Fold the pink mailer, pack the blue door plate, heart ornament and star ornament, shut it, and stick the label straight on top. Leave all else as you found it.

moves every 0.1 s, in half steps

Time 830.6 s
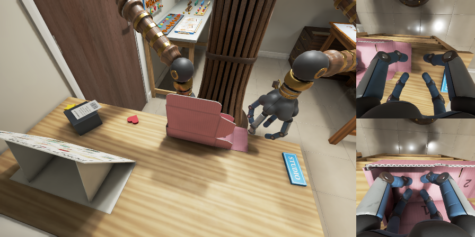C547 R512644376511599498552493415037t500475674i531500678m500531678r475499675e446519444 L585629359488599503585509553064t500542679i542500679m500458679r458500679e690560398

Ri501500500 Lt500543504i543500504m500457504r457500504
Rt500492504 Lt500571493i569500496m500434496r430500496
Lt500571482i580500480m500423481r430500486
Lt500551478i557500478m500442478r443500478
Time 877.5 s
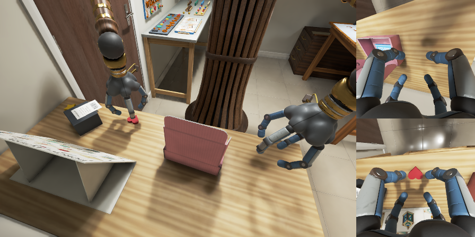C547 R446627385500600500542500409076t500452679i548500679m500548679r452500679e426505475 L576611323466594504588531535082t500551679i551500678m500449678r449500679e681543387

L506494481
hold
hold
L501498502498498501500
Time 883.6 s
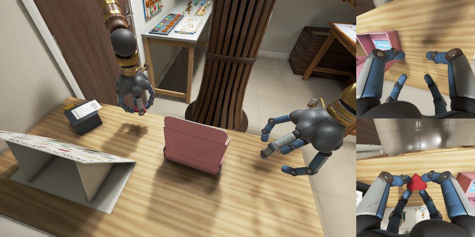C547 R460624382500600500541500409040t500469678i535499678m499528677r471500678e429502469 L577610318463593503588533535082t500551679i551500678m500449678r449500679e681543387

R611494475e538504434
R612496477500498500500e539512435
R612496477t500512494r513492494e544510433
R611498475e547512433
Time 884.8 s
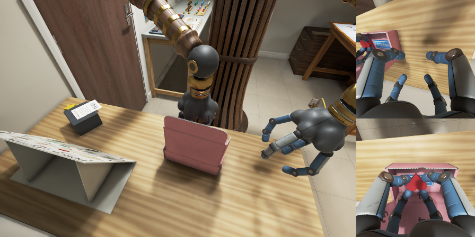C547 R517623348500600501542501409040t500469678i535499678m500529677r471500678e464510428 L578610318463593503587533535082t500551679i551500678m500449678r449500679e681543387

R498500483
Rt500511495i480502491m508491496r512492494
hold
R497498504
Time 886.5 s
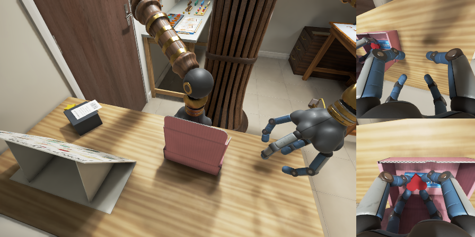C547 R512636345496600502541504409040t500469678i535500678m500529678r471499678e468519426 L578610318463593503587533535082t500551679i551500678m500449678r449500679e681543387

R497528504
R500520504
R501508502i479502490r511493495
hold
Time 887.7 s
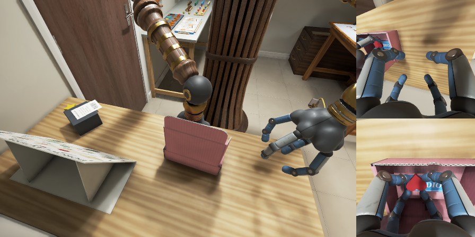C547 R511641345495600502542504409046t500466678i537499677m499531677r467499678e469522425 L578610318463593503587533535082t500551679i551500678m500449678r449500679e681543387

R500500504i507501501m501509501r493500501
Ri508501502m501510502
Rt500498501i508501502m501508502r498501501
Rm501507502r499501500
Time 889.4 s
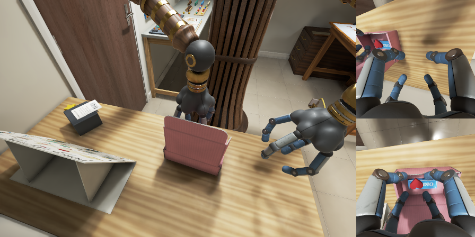C547 R516623357500600499538499407067t500457679i543500679m500543679r457500679e456506434 L578610318463593503587533535082t500551679i551500678m500449678r449500679e681543387

R426496580502530499500m500502500
R410498566502534499500e438492563
R400496551502536499500e446488561
R395496540502536499500e450492561
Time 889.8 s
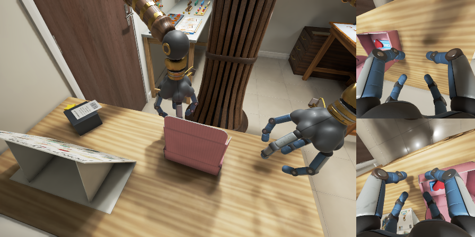C547 R496622373500600499512499401071t500455679i546500679m500546679r454500679e442501449 L578610318463593503587533535082t500551679i551500678m500449678r449500679e681543387

R394496534502534499500e456498558
R395494531500534500500e461498556
R394496529501534502500e466496553
R392496530501534502500e470498551
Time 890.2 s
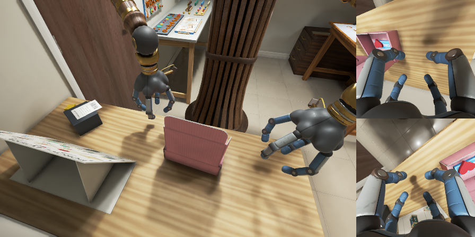C547 R473621380500600500486500401071t500455679i546500679m500546679r454500679e432499463 L578610318463593503587533535082t500551679i551500678m500449678r449500679e681543387

R391494529500534500500e471500553
R393494528500534500500e475500548
R393496528500532500500e478506545
R393496528501532502500e481510541
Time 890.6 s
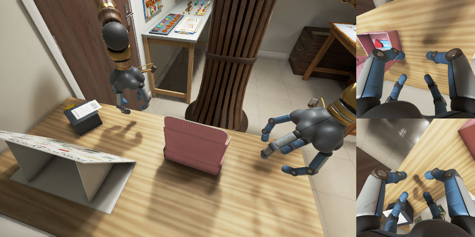C547 R449620386501600500461500408071t500455679i546500679m500546679r454500679e426498475 L577610318463593503587533535082t500551679i551500678m500449678r449500679e681543387

R394496529501534502500e483510538
R396494528500534500500e487504536
R396494528498534501500e489506530
R396494528499534503500e489512528
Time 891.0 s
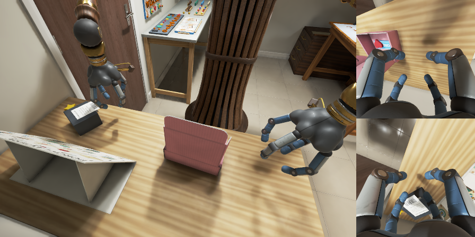C547 R425620392501600500439500421071t500455679i546500679m500546679r454500679e422499485 L577610318463593503587533535082t500551679i551500678m500449678r449500679e681543387

R394496529501534502500e492516520
R394496529501534502500e493522517
R396496528501534502500e496520513
R396496530498534501500e496520505
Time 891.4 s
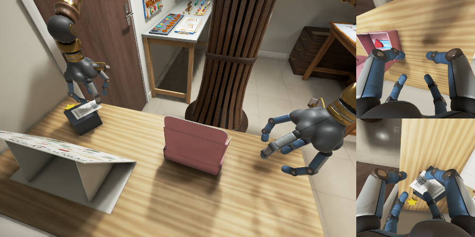C547 R402619398501600500420501440071t500455679i546500679m500546679r454500679e420502491 L577610318463593503587533535082t500551679i551500678m500449678r449500679e681543387

R395496531499534503500
R396498528501532502500
R397500528501532502500e503536485
R398506529499532503500e504538478 Le492500497
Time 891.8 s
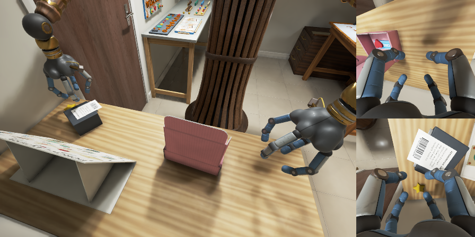C547 R378620405501600500408501462071t500455679i546500679m500546679r454500679e420508492 L577610318463593503587533535082t500551679i551500678m500449678r449500679e681543387

R402510528499530503500e509546473
R432530521499522503500e510554466
R463546512499514503500e512552467
R488532504501508502500
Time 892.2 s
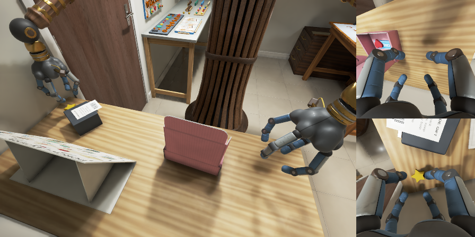C547 R362626409501600500402501478071t500455679i546500679m500546679r454500679e421517487 L577610318463593503588533535082t500551679i551500678m500449678r449500679e681543387

R501510502
hold
R504496503
R503502501499498503500
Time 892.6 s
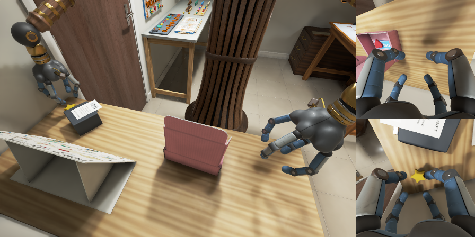C547 R362628409500600500402501480071t500455679i546500679m500546679r454500679e422519487 L577610318463593503587533535082t500551679i551500678m500449678r449500679e681543387

R503530501499488503500
R502556504498480501500
R502562504500482500500
R502552504501488502500t500504500i496500500m500497500r503500500
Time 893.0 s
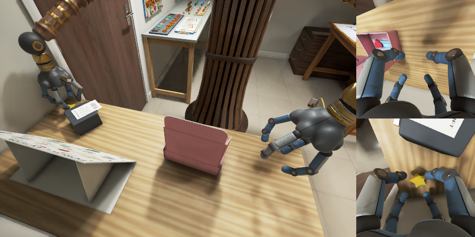C547 R361638409500600500405500469071t500455679i546500679m500546679r454500679e423527485 L577610318463593503588533535082t500551679i551500678m500449678r449500679e681543387

R505538502t500506500i494500500m500495500r505500500
R504524503t500506500m500495500r505500500
R504510503t500506500i494500500m500495500r505500500
R504502503498500501500t500506500i494500500m500495500r505500500
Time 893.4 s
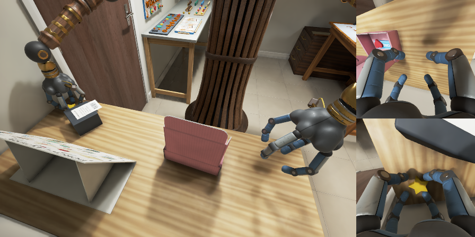C547 R361644409499600500406500467059t500462679i540500679m500541679r460500679e425532483 L577610318463593503587533535082t500551679i551500678m500449678r449500679e681543387

Rt500506500i494500500m500495500r505500500
Rt500506500i494500500m500495500r505500500
Rt500506500i499500500m501500500r505500500
Rt500506500r505500500
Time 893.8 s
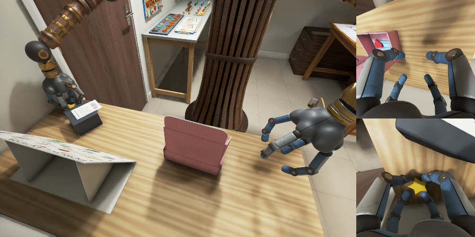C547 R361644409499600499406499467048t500469679i536500680m499537679r466500679e425532483 L577610318463593503587533535082t500551679i551500678m500449678r449500679e681543387

Rt500506500r505500500
Rt500506500r505500500
Rt500506500r505500500
Rt500506500r506500500
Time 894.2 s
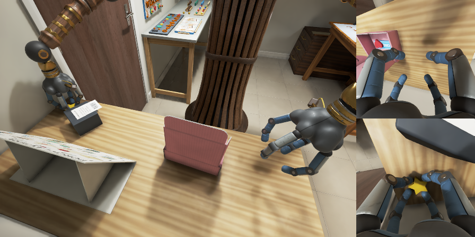C547 R361644409500600499406499467042t500477679i536500680m500539679r471500679e425532483 L577610318463593503587533535082t500551679i551500678m500449678r449500679e681543387

Rt500506500r506500500
Rt500506500r506500500
Rt500506500r506500500
Rt500500499i500500499m500499499r506500499
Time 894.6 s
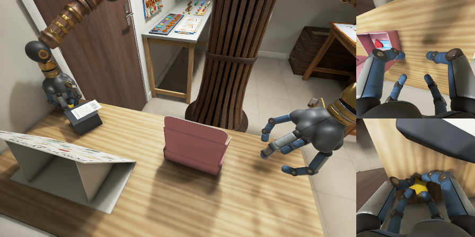C547 R361644409499600499406499467035t500484680i536500680m500539679r478500680e425532483 L577610318463593503587533535082t500551679i551500678m500449678r449500679e681543387

Rt500502498i495500498m500495498r504500498
Rt500506496i489500496m500489496r508500495
Rt500511495i483500494m500484494r513500492
Rt500512494i482501492m500483493r515500491
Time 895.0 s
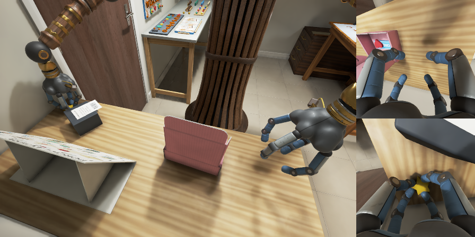C547 R361645409499600499406499467030t500486678i533499678m500536678r482500677e425532483 L577610318463593503588533535082t500551679i551500678m500449678r449500679e681543387

Ri484501493m501483493
Rt500508496i487501495m501486495r511499494
Rt500506497i490501496m501488496r509499496
hold
R505494502
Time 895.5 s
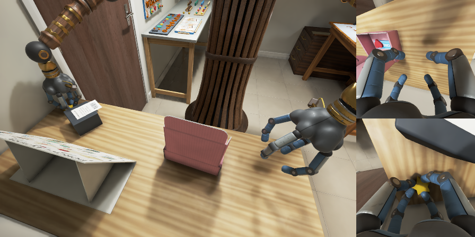C547 R361645409499600499406499467029t500487678i532500678m499536678r482501678e425532483 L577610318463593503588533535082t500551679i551500678m500449678r449500679e681543387

Rr509499495
R505494502
hold
hold
hold
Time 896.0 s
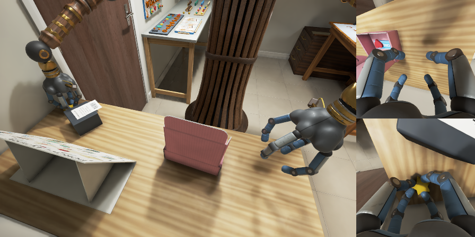C547 R362644409499600499406499467029t500487678i532500678m499535678r482501677e424531484 L577610318463593503588533535082t500551679i551500678m500449678r449500679e681543387

R503476501e502488490
R503452501e495468496
R502424504t500507496i488501495m501487495e489454505
R507410501i489501495m501488495e490446512
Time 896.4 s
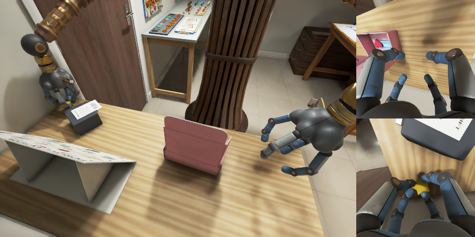C547 R362635409499600499406499467029t500487678i532500678m499535678r482501677e422523486 L577610318463593503588533535082t500551679i551500678m500449678r449500679e681543387

R523414497500494500500m501487495r509498495
R543432492500486500500t500508496i487501495m501485494r511498494
R571452482500478500500t500509495i485501494m501483493r513498493
R593468475501474497500t499510494i484501493m501483492r514499492e499460503 Le492500497
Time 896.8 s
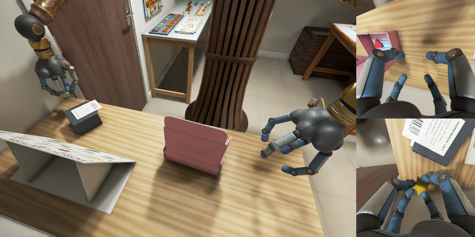C547 R370621407498600499409498458029t500487678i532500678m499535678r482500677e420510493 L577610318463593503588533535082t500551679i551500678m500449678r449500679e681543387

R605482473501472497500t499508495i487501494m501486494r511499494e502470495
R606490475500470500500t499509495i485502493m502484493r512499493e502478490
R606496475499470498500t499508495i487502494m502486494r511499494e504482487
R606496475501470497500t499510495i485502493m502484493r512499493e507486478
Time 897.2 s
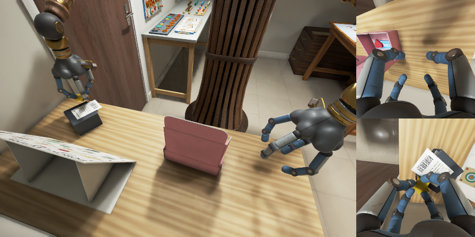C547 R393619401499600499421498439029t500486678i532500678m499535678r483500677e420502493 L577610318463593503587533535082t500551679i551500678m500449678r449500679e681543387

R607496472501470497500m502483493r513499493e508492476
R607496472499470498500t499508496i487502494m502486494r510499494e508494471
R607498472500470500500t499507497i490502496m502489496r508499496e511494468
R606498475500468500500t499507496m502489495e511500461
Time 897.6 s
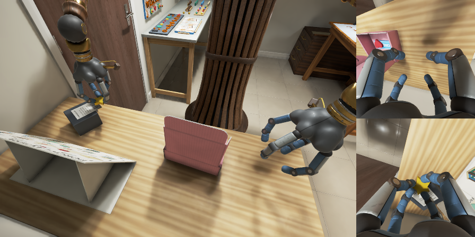C547 R416618395499600499437498422029t500486678i532500678m499535678r482500677e421499489 L577610318463593503588533535082t500551679i551500678m500449678r449500679e681543387

R608498474499468498500t499507496e513498460
R606500475499470498500t499507496m502488495e515502454
R607502477502470499500e518506451
R606500475502470499500e520506447
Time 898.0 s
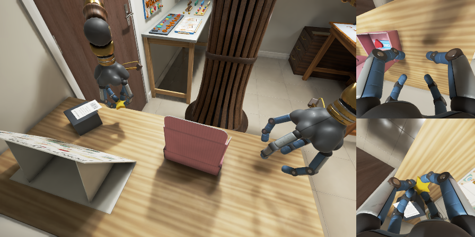C547 R439619389499600499457499410029t500487678i532500678m499535678r482500677e424497480 L577610318463593503588533535082t500551679i551500678m500449678r449500679e681543387

R606500475499470498500e522506446
R606500475499470498500e524508445
R607502477500470500500e526512442
R607502477500470500500e531512437
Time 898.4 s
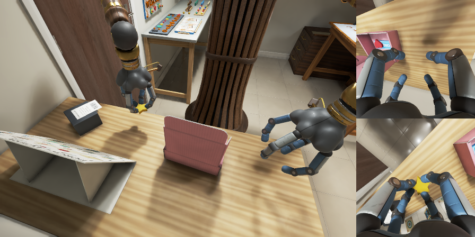C547 R462620383500600499479499402029t500487678i532500678m499535678r482500677e429498469 L577610318463593503587533535082t500551679i551500678m500449678r449500679e681543387

R606502475499470498500e534514435
R605502473499470498500e537516436
R605502473500470500500e541520434
R605502473500470500500e546520432
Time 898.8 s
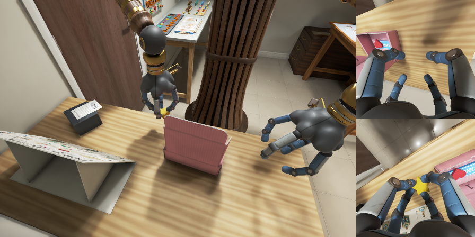C547 R485621377500600499502499400029t500487678i532500678m499535678r482500677e437500456 L578610318463593503587533535082t500551679i551500678m500449678r449500679e681543387

R604500472500468500500e550518432
R601502469499468498500t499507496r508498496e555520432
R594502455499470498500t499507496
R583502438497470499500t499507496
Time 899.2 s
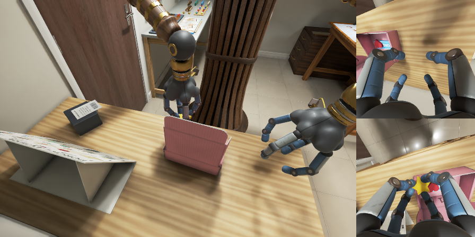C547 R504621370501600500523499403029t500487678i532500678m499535678r482500678e448503442 L578610318463593503587533535082t500551679i551500678m500449678r449500679e681543387

R575502426498472501500t499507496e571532432
R567500421500474500500t499507496i488501495m502487495e580530432 Le492500497
R557500413500484500500t498508495i487501494m502485493r510499494e582534436
R543502413t498510495i485501493m503483493r512499494e578536447
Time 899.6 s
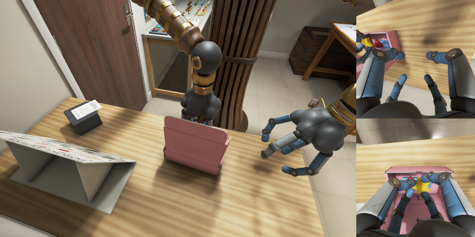C547 R521622351501600500542500409029t500487678i532500678m499535678r482500677e464509428 L578610318463593503587533535082t500551679i551500678m500449678r449500679e681542387

R525502447t498510494i484502492r513499493
R505498484t498510495i484502493m502483493
R496496502t498508495i487502494m502485494r510498495
Rt498506496i490502495m502488495r507498496
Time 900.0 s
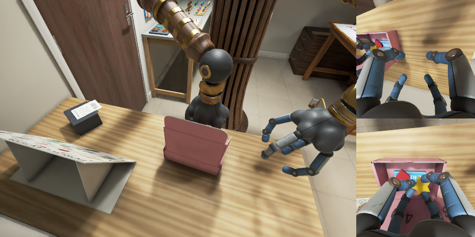C547 R525622343501600500542500409029t500487678i532500678m499535678r482501677e470511424 L578610318463593503587533535082t500551679i551500678m500449678r449500679e681543387

R497498504497500499500t498506496
Rt498507496
R503510496499500498500t498507497i489502496
R506530486497500495500t498507497
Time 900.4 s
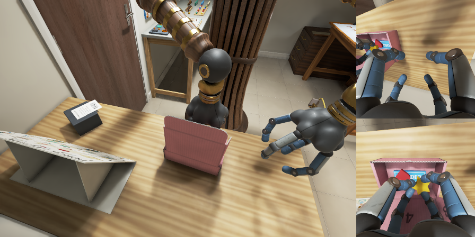C547 R525623343501600499542498409029t500486677i532500678m499535678r482500677e470512424 L578610318463593503587533535082t500551679i551500678m500449678r449500679e681543387

R510548484496500493500t498507497
R513552486497500495500t498508496i488502495m502487495e527548486
R512550494t498509495i486502494m502485494r510498495e528540488
R508542498t498510494i485502493m502483493r511498494e520536494
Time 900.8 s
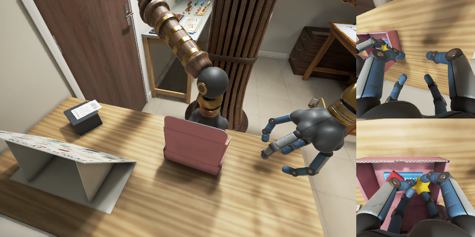C547 R527634339505600498542496409029t500487678i532500678m499535678r482500677e473521423 L578610318463593503587533535082t500551679i551500678m500449678r449500679e681542387

R503532501t498510494i484502493r512498494e514530497
R499524503t498507496i490502496m502488495r507498497e511524499
R499514503t498506497e512514496
Rt498507496
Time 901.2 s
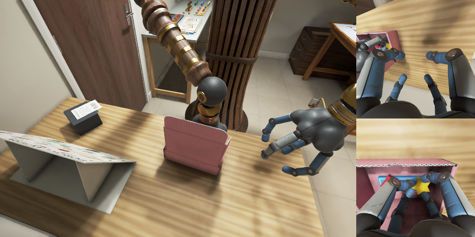C547 R528640339505600498542496409029t500486678i532500678m499535678r482500678e475525422 L578610318463593503587533535082t500551679i551500678m500449678r449500679e681542387

Rt498507496
Rt498507496
Rt498507496
Rt498507496
Rt498507496
R497500504t498507496
Rt498507496
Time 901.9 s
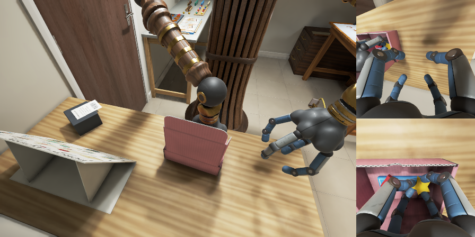C547 R528641339505600498542496409029t500486678i532500678m499535678r482500678e475524422 L578610318463593503587533535082t500551679i551500678m500449678r449500679e681542387

R497498504t498507496
Rt498507496
Rt498507496
Rt499505497i492502497m502491496r505499497
Rt500502499i497501499m501497499r502500499
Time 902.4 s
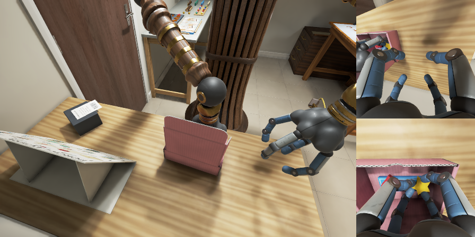C547 R527640339505600498542496409029t500486678i532500678m499535678r482500678e475524422 L578610318463593503587533535082t500551679i551500678m500449678r449500679e681542387

Rt500499500i501500500m500501500r499500500
Rt500499500i501500500m500501500r499500500
Rt500498500i502500500m500502500r498500500
Rt500498500i502500500m500502500r497500500
Rt500492500i506500500m500506500r492500500
